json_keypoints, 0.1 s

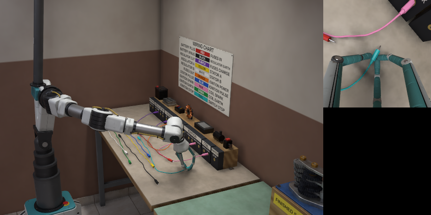R 626 -675 12, 35 8 -93, 21 -98 0, 9, tips 0 -21 200, 7 3 201, -3 2 200. Base. Camera -322 -2151 997, 44 83 -34, 88 -47 0
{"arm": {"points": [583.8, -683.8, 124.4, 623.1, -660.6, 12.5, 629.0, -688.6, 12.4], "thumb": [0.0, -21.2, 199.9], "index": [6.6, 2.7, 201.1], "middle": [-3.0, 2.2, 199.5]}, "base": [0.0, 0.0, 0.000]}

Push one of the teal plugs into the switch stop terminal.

{"arm": {"points": [584.1, -683.5, 120.7, 622.9, -659.1, 8.7, 629.3, -689.9, 8.6], "thumb": [0.0, -6.3, 194.4], "index": [-15.9, -8.8, 189.6], "middle": [15.0, -8.8, 190.0]}}
